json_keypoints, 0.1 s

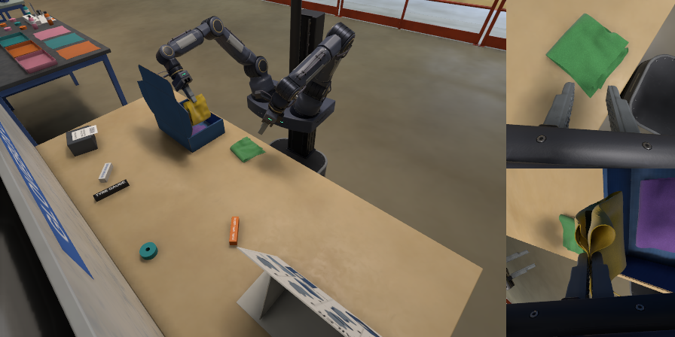R 585 -129 1008, 5 64 -76, -6 -76 -64, 3. L 498 201 940, 18 -43 -88, -92 -38 0, 36. Base. Camera 1249 843 1675, -52 -49 -70, -64 76 -6
{"right": {"points": [578.9, -205.7, 1100.0, 585.5, -119.6, 1015.8, 584.1, -137.4, 1000.7]}, "left": {"points": [476.9, 252.6, 1046.0, 472.2, 190.0, 940.0, 523.6, 211.2, 939.7]}, "base": [0.0, 0.0, 0.000]}

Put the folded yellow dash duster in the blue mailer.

{"right": {"points": [583.1, -200.0, 1088.2, 589.7, -113.5, 1004.4, 588.3, -132.2, 988.6]}, "left": {"points": [476.7, 252.9, 1046.0, 472.0, 190.2, 940.1, 523.4, 211.4, 939.8]}, "base": [0.0, -0.2, 0.000]}
